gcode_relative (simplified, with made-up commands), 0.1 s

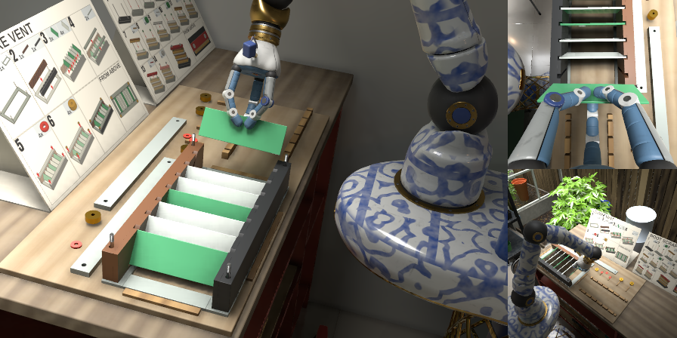R 429 -8 136, 0 55 -84, 86 -42 -28, 5, tips 0 -11 147, 9 5 147, -8 5 147. Camera 147 1092 707, 19 -84 -51, -96 -28 9

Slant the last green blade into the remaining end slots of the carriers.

G91 G1 X-0.6 Y2.7 Z-4.6 A0.0 B0.0 C0.0 S0.0
